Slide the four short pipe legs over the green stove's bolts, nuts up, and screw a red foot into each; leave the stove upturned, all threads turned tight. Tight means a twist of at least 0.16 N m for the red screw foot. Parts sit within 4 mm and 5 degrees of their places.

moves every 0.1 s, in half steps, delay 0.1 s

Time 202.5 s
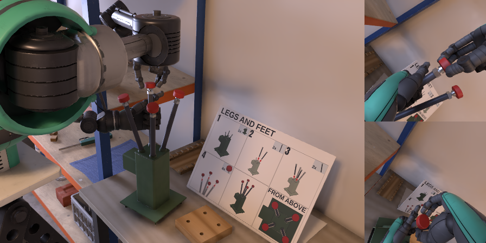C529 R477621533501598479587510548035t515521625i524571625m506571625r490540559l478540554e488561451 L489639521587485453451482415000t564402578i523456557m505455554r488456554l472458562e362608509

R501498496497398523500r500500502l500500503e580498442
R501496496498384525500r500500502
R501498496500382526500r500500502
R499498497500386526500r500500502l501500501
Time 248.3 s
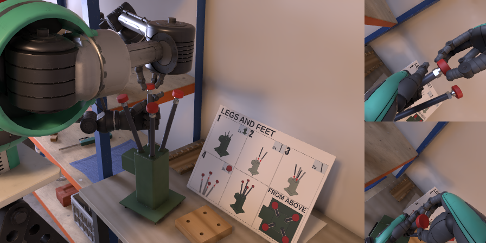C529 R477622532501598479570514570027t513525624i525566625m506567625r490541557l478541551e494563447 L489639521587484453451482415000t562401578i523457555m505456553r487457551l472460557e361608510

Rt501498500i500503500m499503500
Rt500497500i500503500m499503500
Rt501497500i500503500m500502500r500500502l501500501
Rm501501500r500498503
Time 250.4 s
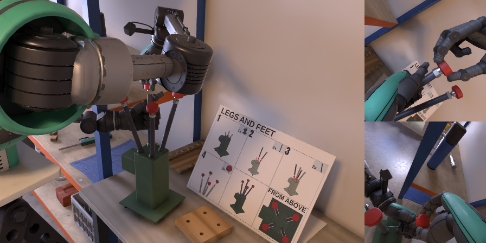C529 R477622532501598479457519588023t516527624i524565625m506566625r490540564l479539558e501569439 L489639521587484453451482415000t562402578i523457555m505456553r487457551l472460557e362608509

R501498498502570486500t505541481i497480493m499480491r500500497
R501498498501584481500t506539482r500500497l501500498
R503498499502588479500t509535485i498484494m500482492r500500497l500500498
R504498501502590479500t511529490i498489497m501486495r500500497l500500498
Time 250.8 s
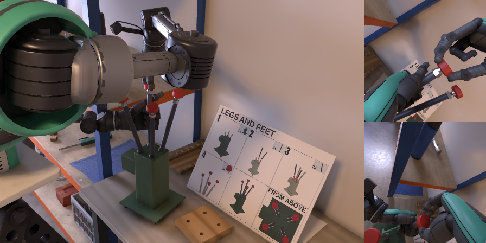C529 R476622532500598478502522598021t508528623i524562624m505566625r491540561l479539555e503565438 L489639521587484453450482415000t562401578i523457555m505456553r487457551l472460557e362608510

R504498500503584482500t514523493i498494498m500489496l500500498
R504498500501554487500t514518496i498496499m499492498r500501498l500501498
Rt514513497i498498499m499493498l500501498
Rt511510498i498498499m500495498r499501498
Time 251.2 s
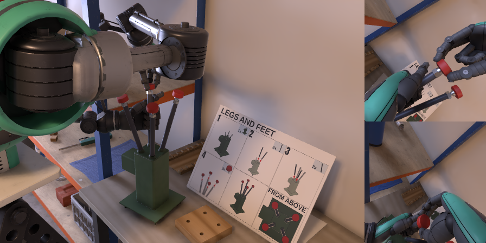C529 R476622532500598479547518586023t510527624i524564625m506566625r491541558l479540553e499564442 L489639521587484453450482415000t562401578i523457555m505456552r487457551l472460557e362608510

Rt509509498i498498499r499501499l500501499
Rt509510498i499496499 Lt500501502i500498497m500498497
Rt503505500i500497500m500498500 Li499500503m500501503r500501503l500500503
Rt499500500i500499500m500501501r501500501l500499500 Lt501502502i499497524m500500526r501500525l499494519
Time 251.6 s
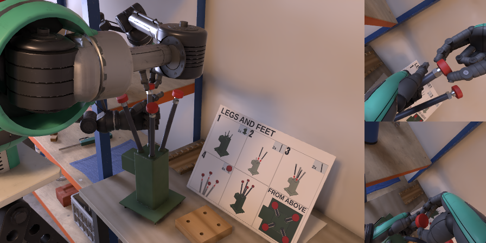C529 R477622532501598479548518586024t513526624i524566625m506565624r490541557l478541551e500564442 L489639521587484453451482415000t562401578i523457555m505456552r487457551l472460557e361608510

Rt499499500i500501500m500502501 Li500477545m500481550r500481547l498481529
Rt500499500m500503500 Li501465541m500462550r499466546l498476525
Rt500499500i500502500m500503500 Lt500501501i501465524m500462530l498477514
Rt500498500i500503500m500504500 Lt501502501i501484507m500480510r499483508l498488505
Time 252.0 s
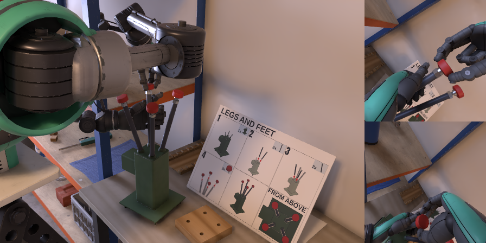C529 R476622532501598479548518586029t511523624i524567625m506567625r491541557l478540552e499564442 L489640521587486453451482415000t562402579i523432601m505432606r487435601l470440588e361608509

Rt502496500i500505500m500505500r499499503l500500503 Li500492502m500490503r500491503
Rt503497500r499499504l501499503 Lt503503501i500497500
Rt503499500l501499506 Lt504504501
Ri500501500r500500502 Lt505504501
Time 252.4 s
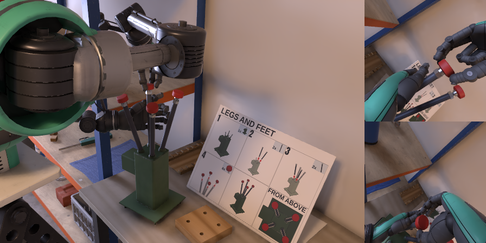C529 R477622532501598479548518586037t513520624i524572625m506572625r490540560l478540554e499564442 L489640521587487453452481415000t562403579i523420605m505417611r487422606l469432591e361608509

Rr500500502
R499496497i500501500r500500502l500500502e499494502 L503494493t502502501
R500488500r500500502e499488502 Lt502502501
R499476502r500500502
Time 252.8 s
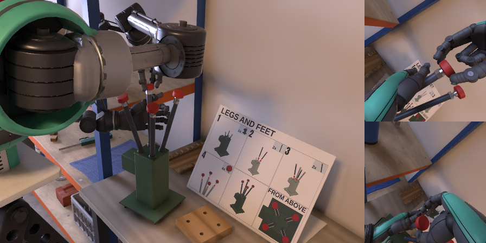C529 R477622533501598479548518586038t514520624i524573625m506573625r490540563l479539559e499563443 L489640521587486453451481415000t563404579i523420605m505416611r487422606l469432591e361608510

R507460503502500501500r500500502 Lt502502502
R516442502503502503500 L503494493
R536432497506502511500r500500501 Lt503502502
R555436488508504516500
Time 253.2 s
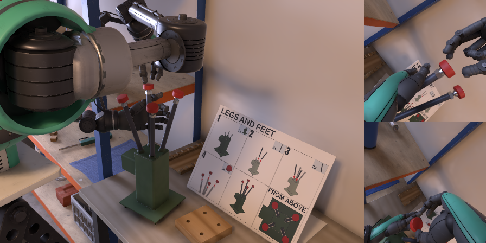C529 R478615534500598480548518586038t515520624i524573625m506573625r490540565l479539559e500560442 L488640521587486453451481415000t563404580i523420605m505416611r487422606l469432591e361608510

R568452480514506523500 L503496493t504502501
R569468474517506528500
R568486469519506533500e553518427 L501496496
R567496469520508536500 L501498498t502502501
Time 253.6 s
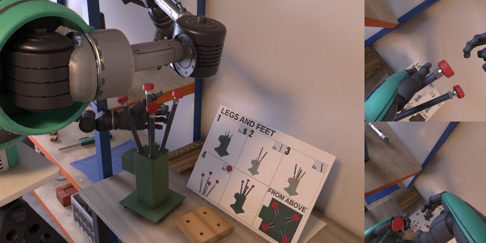C529 R489605531485598488548517586038t515520624i524573625m506573625r490540566l479539559e509559433 L488640521587487453451481415000t567405580i523420605m505416611r487422606l469432591e360608510

R564506465520508536500 L496500505t502502501
R562514465520508536500 L493502512
R557524465520508536500 L483502521
R555528466520508536500 L474504528t496498499
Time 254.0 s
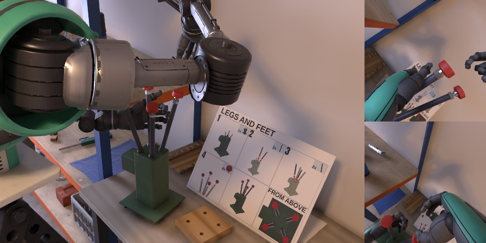C529 R503606524459591505549517586038t515520624i524573625m506573625r490540566l479539559e518568414 L487640523587487453451482415000t569407581i523420605m505416611r487422606l469432591e360607511

R551534465521508534500 L461508534t496497499
R548538466521508534500 L450508538
R544544466522508537500 L439498534500500506500
R542546465522508537500 L430482519500500515500
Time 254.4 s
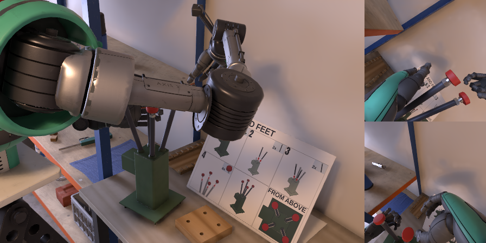C529 R512613518439576520549517585038t515520624i524573625m506573625r490540566l479539559e519577402 L479642530588487454452482414000t565405580i523420605m505416611r487422606l469432591e354602514

R538550466521508534500 L432458498501500524500
R531552467519508533500 L440436478500500532500
R522550472518508531500 L460426465502504533500
R515542480516506524500e483536482 L479434461502508527500
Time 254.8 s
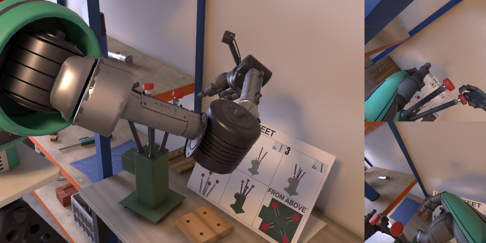C529 R518622512424556533550517585038t515520624i524573625m506573625r490540566l479539559e516587395 L466633529589504454457473414000t565404580i523420605m505416611r487421606l469432591e335595512

R509536484513506520500 L492446471504508521500
R507534488510504517500 L496452477503506520500
R503542488513506522500 L500442478505508524500e496512483
R494552487517506528500 L507430473509512532500e511498509
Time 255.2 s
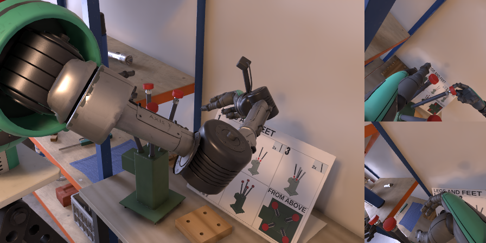C529 R520628509419543540551517585038t515520624i524573625m506573625r490540566l479539559e513592393 L464624524585518451457469415000t565404580i523420605m505416611r487421606l469432591e331599505

R483562489521508534500 L515422469514514536500e531488534
R473560493523508535500 L523422470515516536500
R461554501523508535500 L528428473516516535500
R451544508521508534500 L533432477519518533500
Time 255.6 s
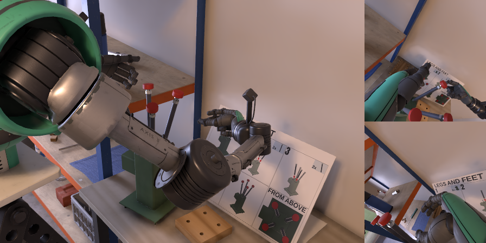C529 R516639508414516549551516584038t515520624i524573625m506573625r490540566l479539559e502605396 L466609517572543446458465416000t565404580i523420605m505416611r487421606l469432591e340597512

R446536515521508532500 L537438478521518534500
R448530516520508532500 L541442480521520534500
R455522514516506526500 L544446481521518532500
R468514511512504518500 L548450483524518531500
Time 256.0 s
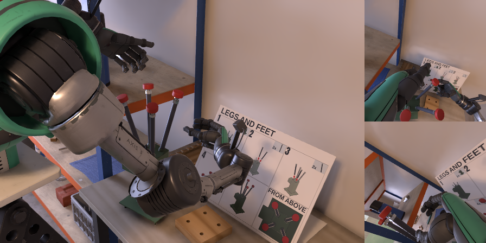C529 R506645511417490554552516584038t515520624i524573625m506573625r490540566l479539559e491613401 L473597513553565446455467417000t565404580i523420605m505416611r487421606l469432591e361594522

R483506506506502511500e474514516 L550456483524518531500
R493502501 L553460487526518532500e613436524
L558470491527516530500e606432515
L560478496527514528500
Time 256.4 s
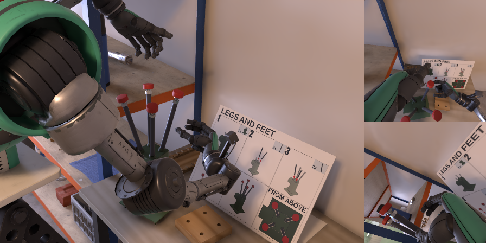C529 R503646512418482555552516584038t515520624i524573625m506573625r490540566l479539559e488615403 L481590510533581452453470417000t565404580i523420605m505416611r487421606l469432591e379586526

R500500500 L560496501527514530500
L558508506527512530500
L551522512527512528500
L545536518527512528500
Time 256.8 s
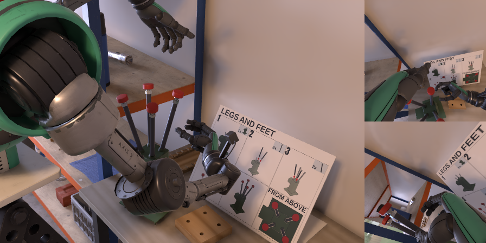C529 R503646512418482555552516584038t515520624i524573625m506573625r490540566l479539559e488615403 L494590511507594468450475417000t565404580i523420605m505416611r487421606l469432591e403572523

L537550521529512529500e552464478
L531562523529510529500e548460478
L524562525526508526500
L518558525521506522500
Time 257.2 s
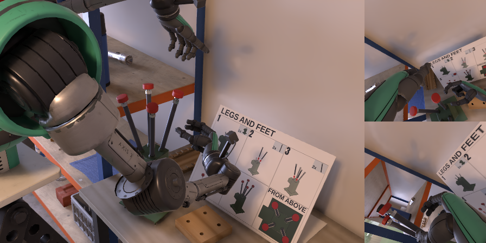C529 R503646512418482555552516584038t515520624i524573625m506573625r490540566l479539559e488615403 L500600516485598487448481417000t565404580i523420605m505416611r487421606l469432591e413565518

L511540515516506513500
L503520508509502506500
hold
hold
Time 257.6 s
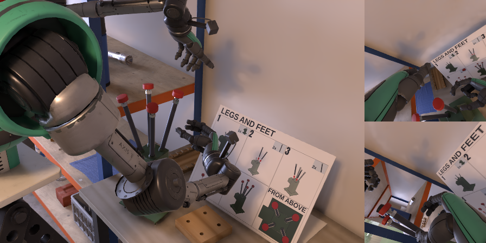C529 R503646512418482555552516584038t515520624i524573625m506573625r490540566l479539559e488615403 L502607519476597496447484417000t565404580i523420605m505416611r487421606l469432591e416565516

hold
hold
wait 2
R501500503
hold
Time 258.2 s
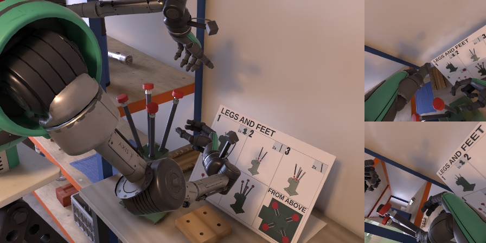C529 R503646512418482555552516584038t515520624i524573625m506573625r490540566l479539559e488615403 L502607519476597496448484416000t565404580i523420605m505416611r487421606l469432591e416566516

hold
L500500500
hold
Rt501500500i500501500
Rt518509500i500511501m500506502r500500502
Rt543529491i502537495m500528503r499501521l500499507
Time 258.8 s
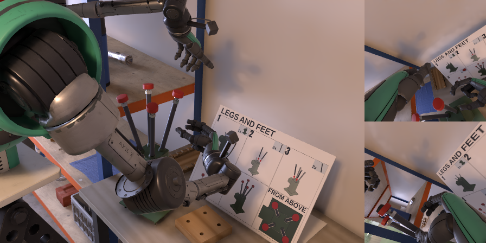C529 R503646512418482555552516584038t516520624i524574625m506573625r490540566l479539559e488615404 L502607519476597496448484416000t565404580i523420605m505416611r487421606l469432591e416566516

Rt550549475i503558480m499549497r495531550l496509531
Rt531560460i502552473m498560483r493584541l487546543
Rt499556458i500528481m498544480r493599505l479577520
Rt485536473i500509491r497564484l483567495
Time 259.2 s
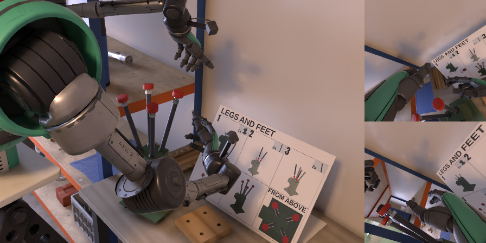C529 R503646512418482555552516584042t572578593i527636604m505634618r484599621l468566603e488615404 L502607519476597496448484416000t565404580i523420605m505416611r487421606l469432591e416566516

Rt496512488i500504496r500520488l493532486
Rt498503498i499493504m500497502l500508494
Rt501498502i498470513m500478510r501488507l503497502
Rt501496504i497450509m501455509r503466511l505482508
